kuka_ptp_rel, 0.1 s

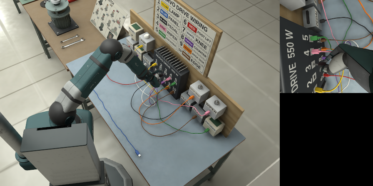R joints 53 53 101 -9 145, 458 -514 952, 80 -48 -36, -47 -13 -87, 5, tips 15 33 124, 16 60 125, 6 45 63. Torso joints 766. Base. Camera -542 -261 2158, 59 -7 -80, -12 -99 0

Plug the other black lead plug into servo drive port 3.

PTP_REL {A1 0.12, A2 0.16, A3 -0.43, A4 0.26, A5 -0.09}
GRIP(0.0)
